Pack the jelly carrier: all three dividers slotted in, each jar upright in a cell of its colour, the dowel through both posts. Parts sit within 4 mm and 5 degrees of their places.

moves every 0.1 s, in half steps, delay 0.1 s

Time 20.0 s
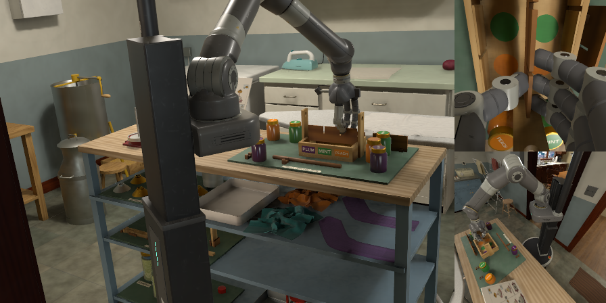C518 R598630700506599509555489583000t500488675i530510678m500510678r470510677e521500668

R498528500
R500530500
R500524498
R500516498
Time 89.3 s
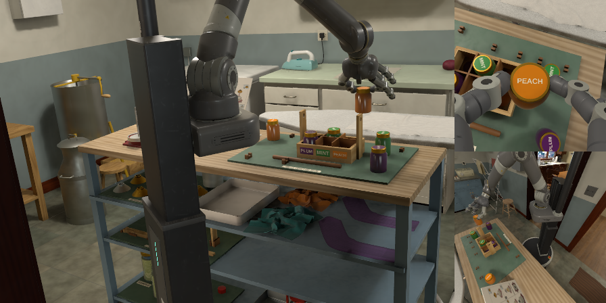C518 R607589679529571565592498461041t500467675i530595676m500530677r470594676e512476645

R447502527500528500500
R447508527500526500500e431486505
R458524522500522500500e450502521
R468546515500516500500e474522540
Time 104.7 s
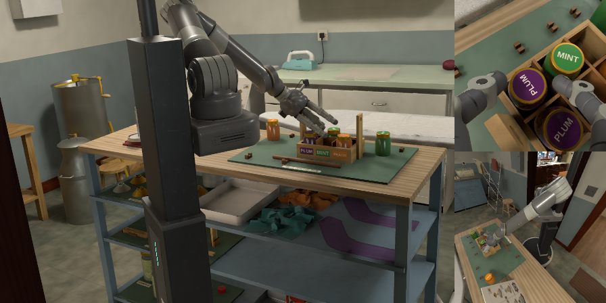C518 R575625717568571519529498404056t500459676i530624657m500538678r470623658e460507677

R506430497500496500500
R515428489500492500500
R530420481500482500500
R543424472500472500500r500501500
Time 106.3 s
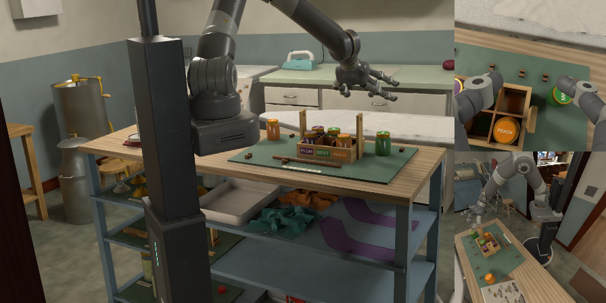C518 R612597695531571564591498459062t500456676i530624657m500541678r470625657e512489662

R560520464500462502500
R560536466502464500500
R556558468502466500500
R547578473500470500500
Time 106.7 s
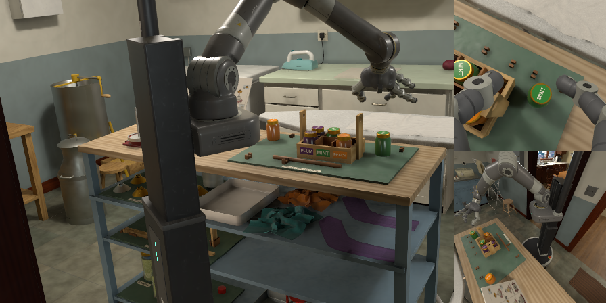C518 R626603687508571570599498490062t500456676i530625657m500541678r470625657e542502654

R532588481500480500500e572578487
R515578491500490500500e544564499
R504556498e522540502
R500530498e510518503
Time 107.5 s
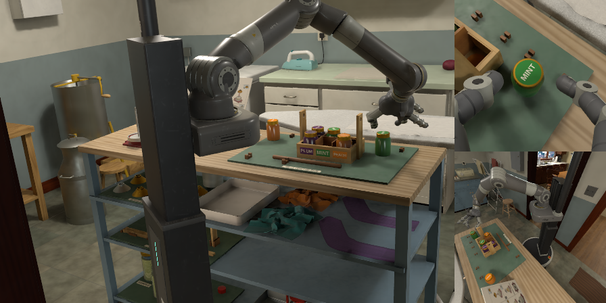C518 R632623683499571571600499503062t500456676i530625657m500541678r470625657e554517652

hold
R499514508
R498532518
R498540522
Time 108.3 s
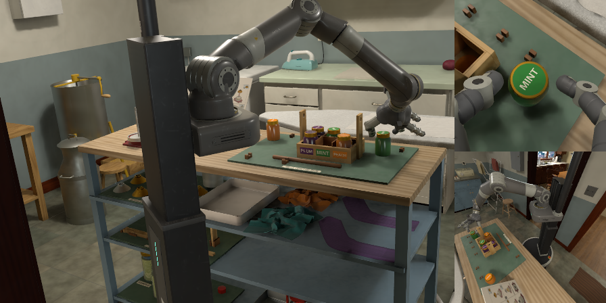C518 R632633689498571571600499503062t500456676i530625657m500541678r470625657e556524655

hold
R500500498
Rt500504500m500496500
Rt500512500m500488500
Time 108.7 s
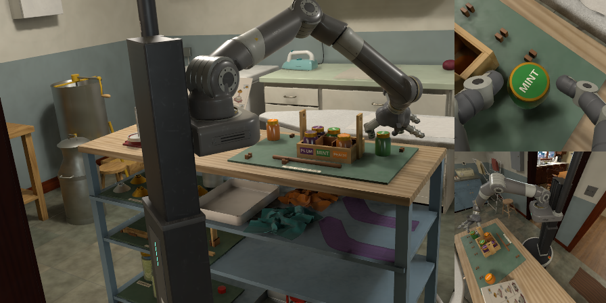C518 R632634690499571571600499503061t500457676i530625657m500541678r470625657e556524655

Rt500506499i500498502m500491498r500499501
Rt500502500i500501500m500498500r500500499
Rt500505500m500497500
Rt500504500m500502501r500501499
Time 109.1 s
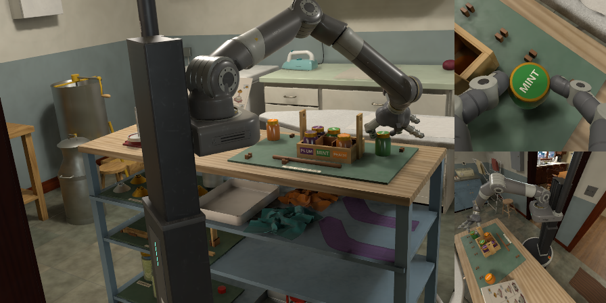C518 R632634690499571571600499503047t500463676i530625657m500533678r470622660e556524655

Rt500504500
Rt500505499i500499500m500492498r500503497
Rt500515496i500496503m500475493r500499501
Rt500524492i500493506m500462485r500495504
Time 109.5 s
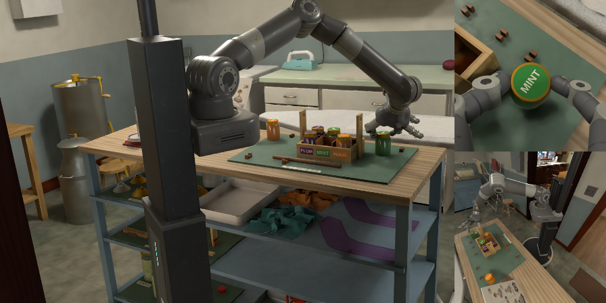C518 R632634690499571571600499503042t500466676i530620661m500531677r470621661e556524655

R500496500t500525491i500493506m500463485r500493506
R500486500i500494504m500465486r500492506
R500472500t500522493i500495504m500468488r500492506e492488503
R500460500t500520494i500495503m500470489r500493505
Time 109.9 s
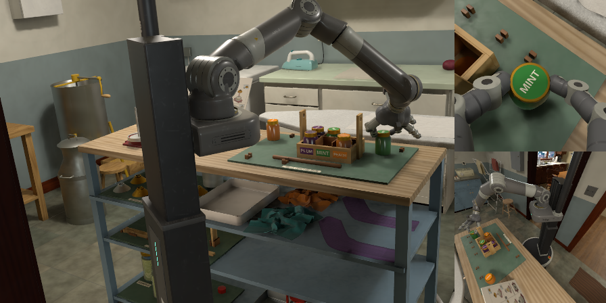C518 R632632690499571571600499503040t500467675i530612667m500530677r470614666e556524655

R498454500t500519494i500493504m500471490r500494504
R500458498t500519495i500495503m500472491r500497502
R500470498t500518495i500494503m500473491r500498501
R500484500i500494503r500498501
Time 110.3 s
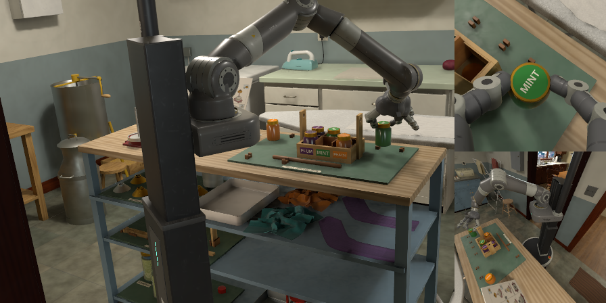C518 R632623689499571570600498503040t500467675i530605672m500530678r470607671e553518654

Rt500517495m500474491r500498501
Rt500516496i500494503m500475492r500497502
Ri500495502m500476492r500496502
R500496500t500515496i500495502
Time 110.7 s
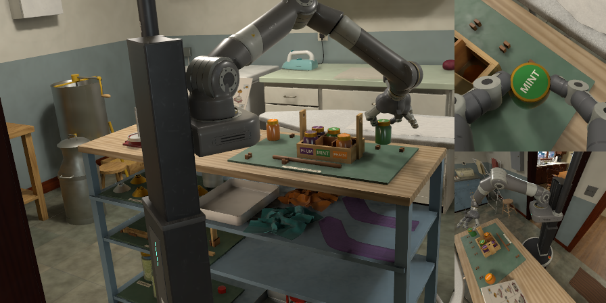C518 R632623689499571570600499503040t500467675i530599675m500530678r470605672e553517654

R500480500m500477493r500498501
R498458500m500478493r500498501
R494430499500504500500t500514496r500497501e472456501
R490408501500508500500r500498501e457442504
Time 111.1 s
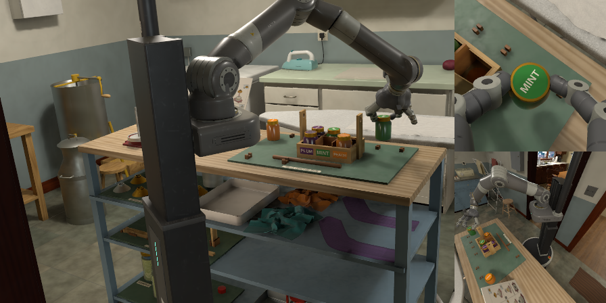C518 R631614690500571571600499502040t500467676i530595676m500530678r470600674e549512654

R480398502500516500500m500479493r500498501e437428504
R470400503500524500500r500497501e421420504
R462420502500530500500e415428507
R461444504500532500500
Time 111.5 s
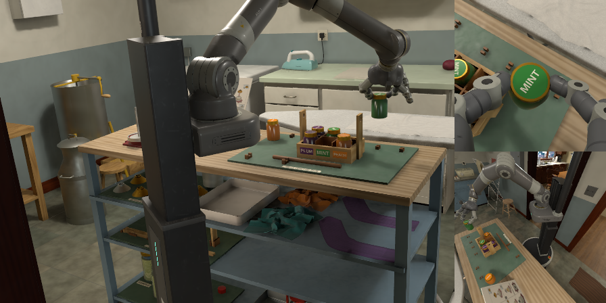C518 R626594690512571570599498485040t500467675i530595676m500531678r470597676e533495655

R463468506500530500500r500498501
R465480506500528500500
R466488502500528500500
R468492503500528500500
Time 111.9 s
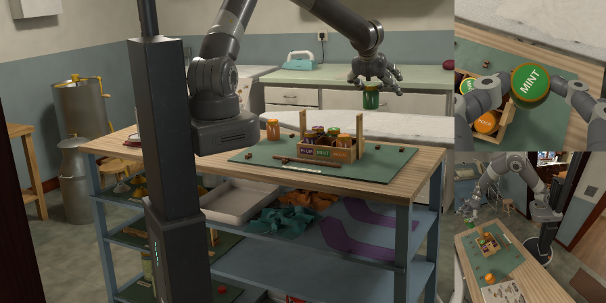C518 R618589691528571565593498463040t500467675i530595676m500531678r470595676e517487657

R467496505500526500500
R467498505500526500500
R467500505500526500500e434492515
R467500505500526500500
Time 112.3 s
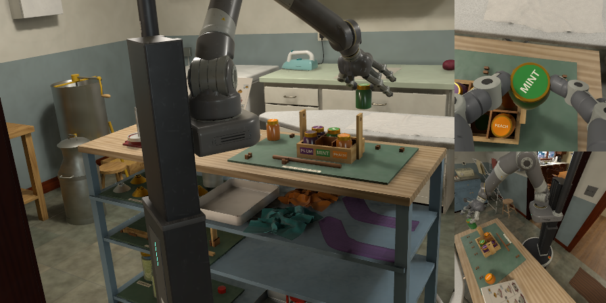C518 R611589692540571558583499444041t500467675i530595676m500531678r470595677e503484659

R467500507500528500500
R467498505500528500500
R468498503500526500500
R467498505498526500500
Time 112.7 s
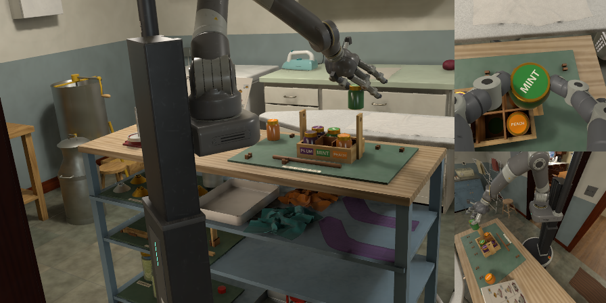C518 R605589692550571550572499430040t500467675i530595676m500531678r470595677e492483661

R467500507498528500500
R465500506500530500500
R461498506500532500500
R459500506500534500500
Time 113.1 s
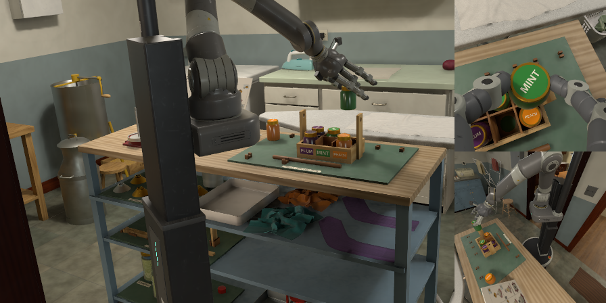C518 R597589693561571536552499414040t500467675i530595676m500531678r470595677e474483660

R461502506500534500500
R465506506498530500500
R469510507498530498500
R465516506500532498500e541466458
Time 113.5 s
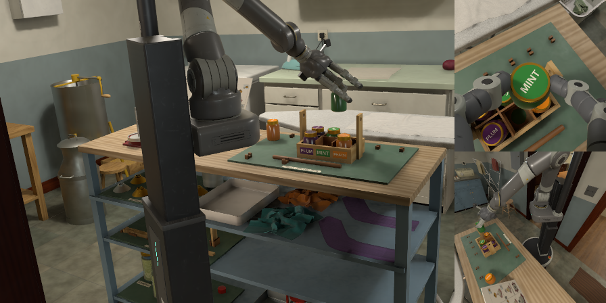C518 R589590694568571520529498404040t500467675i530595676m500531678r470595677e474476652

R459534508500534500500
R457560508500536502500
R465576506500530500500
R480582502500520500500
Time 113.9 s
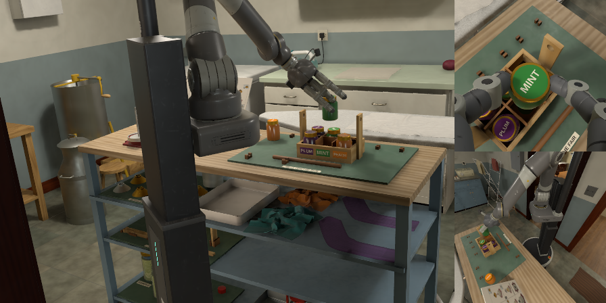C518 R582600696571571504507499400040t500467675i530595676m500531678r470595677e476478654

R488572501500510500500
R494554499
R498530500
R500510498
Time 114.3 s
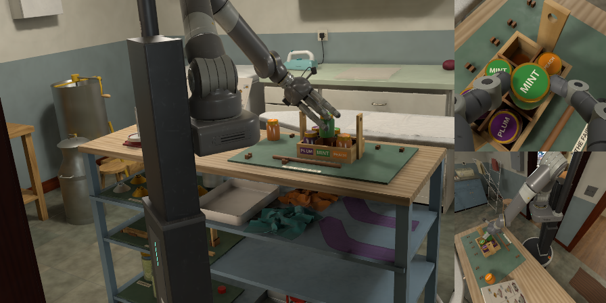C518 R579614696571570499500499400040t500467675i530595676m500531678r470595677e472491668

hold
hold
hold
hold
R500510500
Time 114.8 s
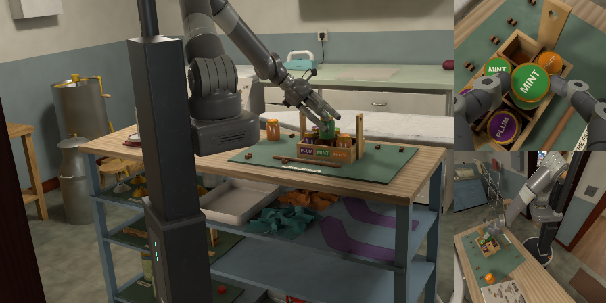C518 R579615696571571499500499400040t500467675i530595676m500531678r470595677e471492669

R500524500
R500532500
R498536500
R498542498
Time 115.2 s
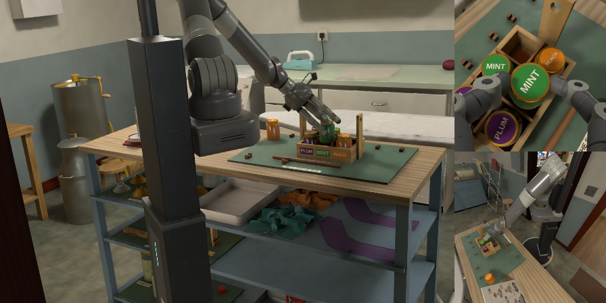C518 R580620696571571499500499400040t500467675i530595676m500530678r470595677e470497672

R498544498
R500536500
R500526500
R500518498
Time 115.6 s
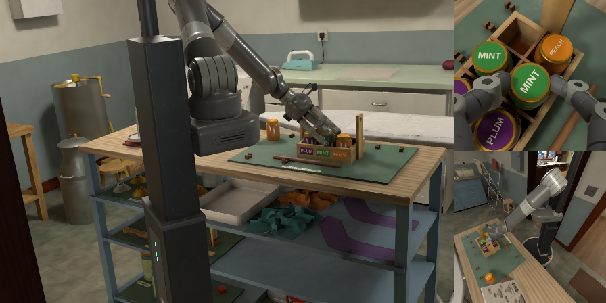C518 R580630696571570499500499400040t500467675i530595676m500531678r470595677e466509680

R498514500
R498506500
hold
R500500498
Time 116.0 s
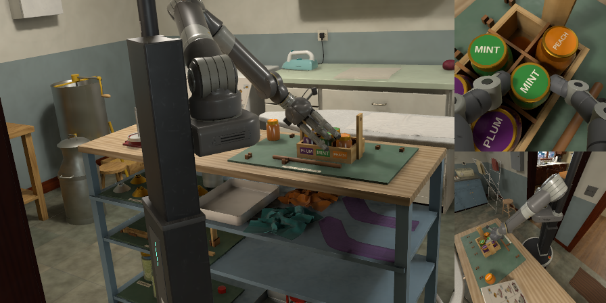C518 R579632696571570499500499400040t500467675i530595676m500531678r470595677e465511681

hold
Rt500511497m500484495
Rt500504499m500494499
Rt500499500m500501500
Rt500498500m500502500
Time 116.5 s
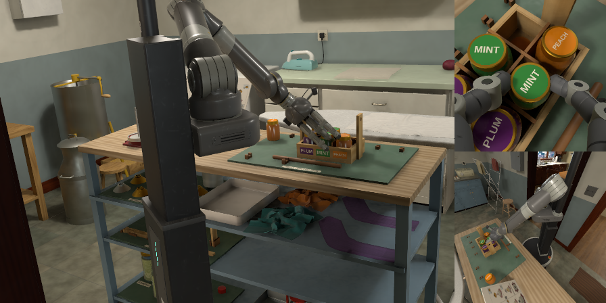C518 R579632696571571499500499400042t500466676i530595676m500531678r470595677e465511681

Rt500497500m500503500
Rt500496500m500504500
Rm500503500
hold
Ri500513493m500501500r500514493
Ri500517491m500501500r500517491
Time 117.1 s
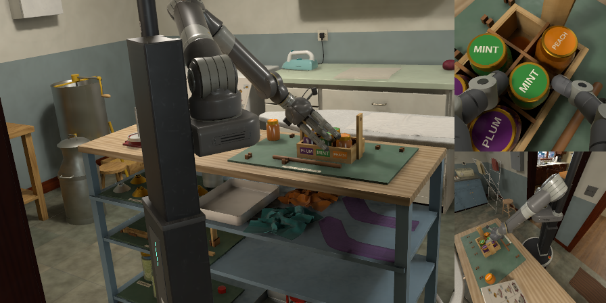C518 R579632696571571499500499400051t500462676i530595676m500536678r470595677e465511681

Ri500517490r500517490
Ri500516489r500513491
Ri500513490r500512491
R500498500i500510492r500511491
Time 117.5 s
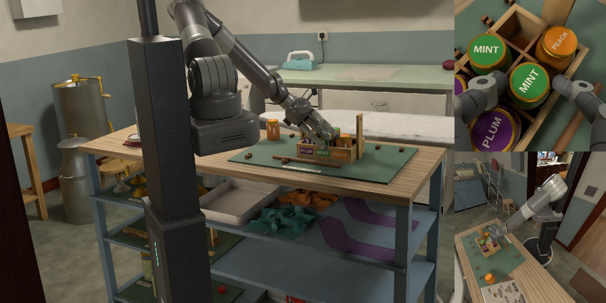C518 R579632696571571499500499400052t500462676i530616664m500536678r470615665e465511681

R500480500i500506495
R500462498t500495500m500504500e517454476
R500448498m500505500r500504496e522438466
R500438500e522434458
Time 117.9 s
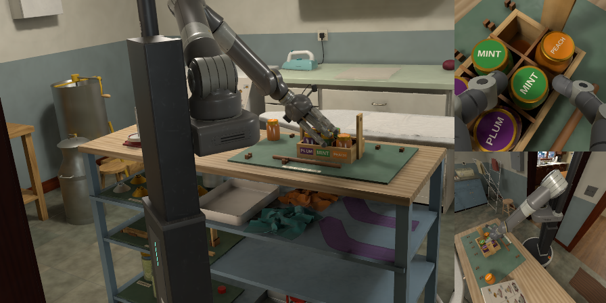C518 R579628696571570499500499400053t500461676i530624658m500537678r470621660e466506678

R495428508500496500500e515428449
R488424515498488500500e508428441
R479430528500478500500r500505496e488444444
R472442541500468498500
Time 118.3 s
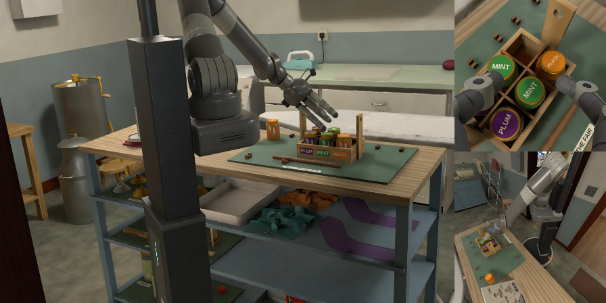C518 R578611698571571504507498400061t500457676i530624657m500541678r470622660e469488664

R467462549500464498500r500503497
R467480549500464498500
R467492545500464498500
R465494549500462498500
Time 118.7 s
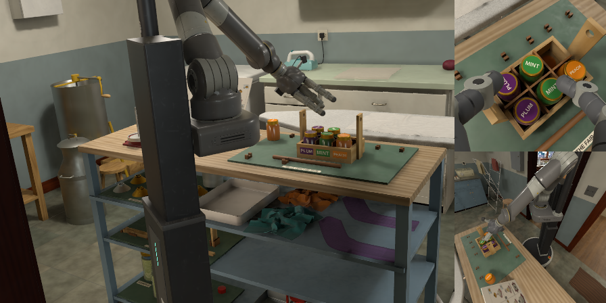C518 R571604709568570522533498406061t500457676i530624657m500541678r470625656e452493663

R465494551502462498500
R469498549502462498500e444568518
R471500547502462498500e468548515
R469500547502462500500e482536514
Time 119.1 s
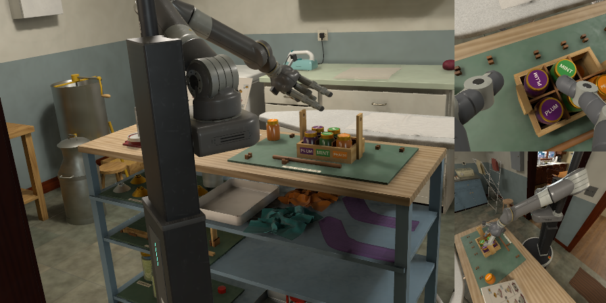C518 R564603718561569539556498417061t500457676i530624657m500541678r470625656e440506667

R469500549502462500500e495526514
R469502547502462500500
R473500544502466500500
R476498540502468500500
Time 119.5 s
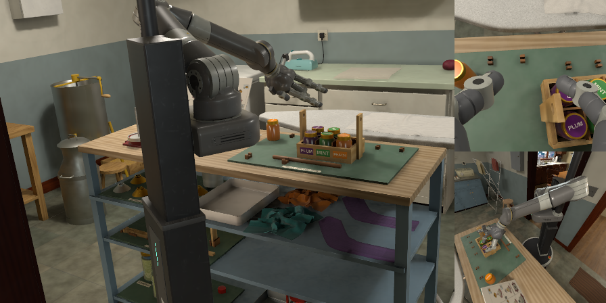C518 R555603731546569557579498439061t500457676i530624657m500541678r470625656e438512670

R476500536502472500500
R481502532502474500500
R478502536502472500500
R476502540502470500500
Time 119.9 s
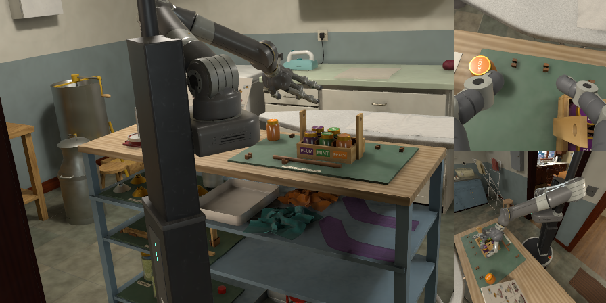C518 R551603738535568565589498455061t500457676i530624657m500541678r470625656e441512672

R473506544502466500500
R471512547502464500500
R469526549500462502500
R471542547500464502500
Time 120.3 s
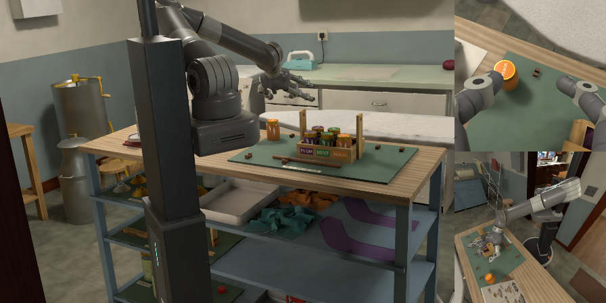C518 R543605749515567573598498482061t500457676i530624657m500541678r470625656e450513677

R478562538502470500500
R483574528502478500500e530558537
R490564515502488502500
R496546504
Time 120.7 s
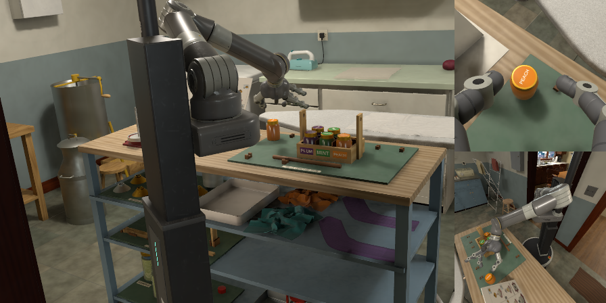C518 R539617757501567574600498501061t500457676i530624657m500541678r470625656e456521683

R500522498500500500500
hold
hold
R499516510
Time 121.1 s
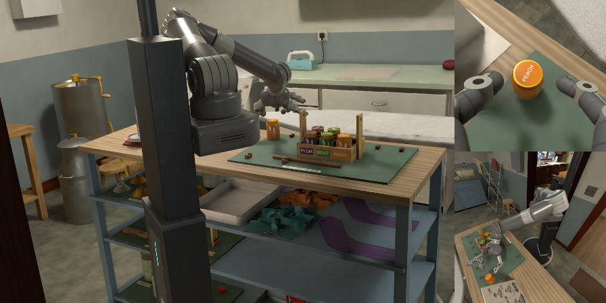C518 R538623757499567574600499503061t500457676i530624657m500541678r470625656e457525685

R498532518
R498540524
R500538522
R500532518
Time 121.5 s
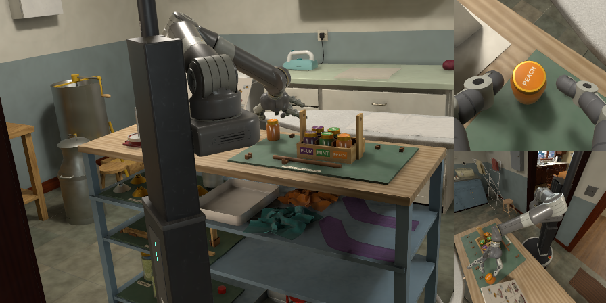C518 R538629761499567574600499503061t500457676i530624657m500541678r470625656e458530687

R501524514e499526506
R499514508
hold
hold
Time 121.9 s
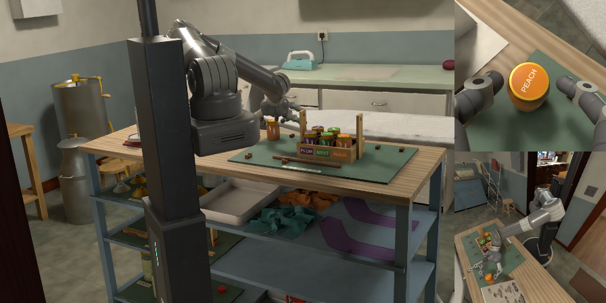C518 R538634764499567574600499503061t500457676i530624657m500541678r470625656e459535688

Rt500504500m500496500
Rt500511500m500488500
Rt500506499i500498502m500490498r500497502
Rt500502500i500501500m500498500r500500501
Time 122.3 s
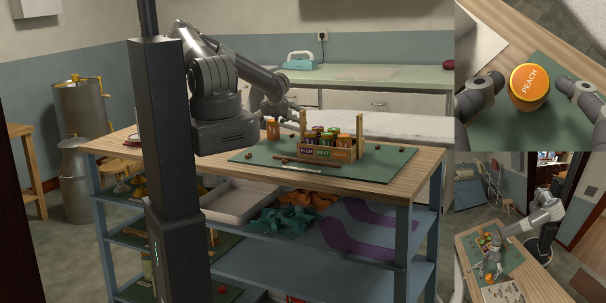C518 R538634764499567574600499503050t500462676i530624657m500535678r470625656e459535688

Rt500504500m500497500
Rm500502501
hold
Rt500505499i500499500m500491498r500499501
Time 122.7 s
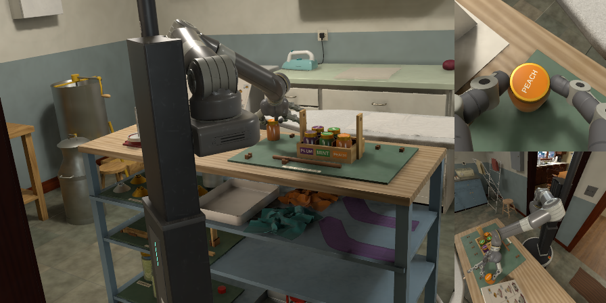C518 R538634764499567574600499503045t500465676i530624658m500533678r470625657e459535688

Rt500514496i500497503m500475493r500495505
Rt500524492i500494505m500462485r500493506
R500498500t500525491i500492506m500463485r500493506
R500486500t500525492i500491507m500465487r500492506
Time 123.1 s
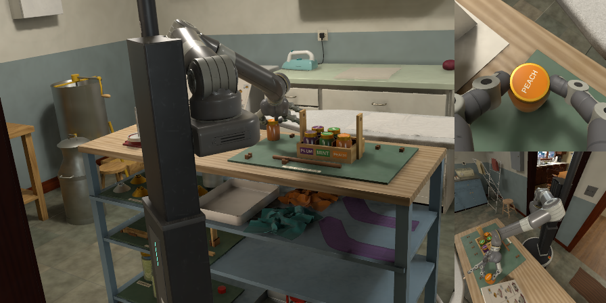C518 R538634764499567574600499503041t500466675i530620661m500530677r470621660e459535688

R500472500t500522493i500492506m500468488r500492506
R500458498t500520494i500492505m500470490r500492506
R500452498t500519494i500496503m500472490r500492505
R500458498t500518495i500496502m500473491r500492505
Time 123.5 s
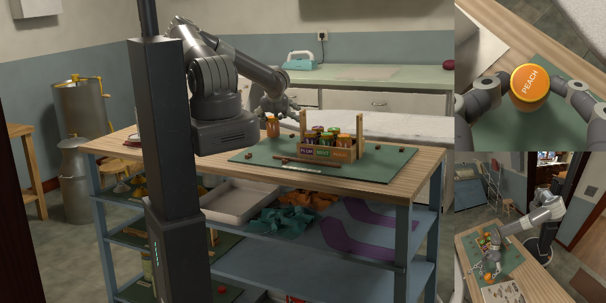C518 R538628764499567574600499503040t500467675i530608670m500530678r470611668e458529686

R500472500t500517495i500495503m500474491r500493504
R500484500i500498501m500475492r500492504e498496498
Rt500516495i500496502
Rm500476492r500494503
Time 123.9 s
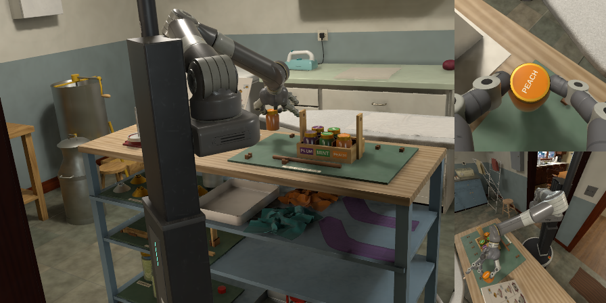C518 R538623764499567574600499503041t500467675i530605672m500530678r470601673e457527685

Rr500494502
R500496498i500496502r500495502
R500478498
R500456500
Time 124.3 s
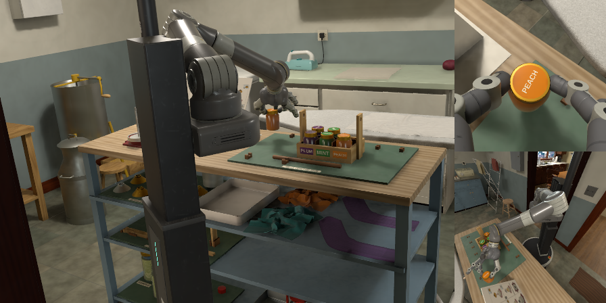C518 R538622764499567574600499503041t500467675i530600674m500530678r470595676e457525685

R502428498i500497501
R509410491e496442476
R529416469500502500500e508446479
R552436447500504500500i500497501e526452485
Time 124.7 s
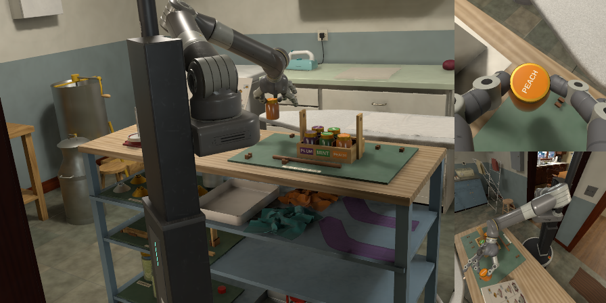C518 R539606763499567574600498502041t500467675i530597676m500530678r470594676e457514680

R569464433500506500500e541466492
R576488423500506500500e552478501
R576500421500506502500e558486506
R578498422500506502500e564486505
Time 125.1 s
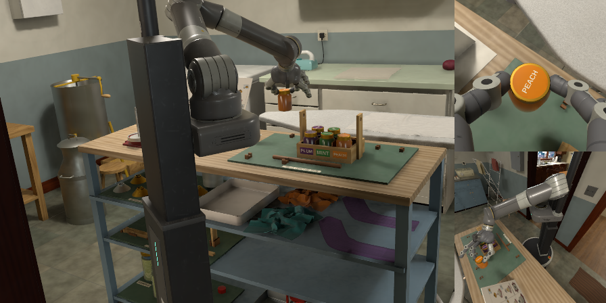C518 R554600747503567574600498498041t500467675i530594676m500530678r470594676e468508680

R578498422500506500500e564490503
R574498423500508500500
R570500429500506500500
R567498435500506500500
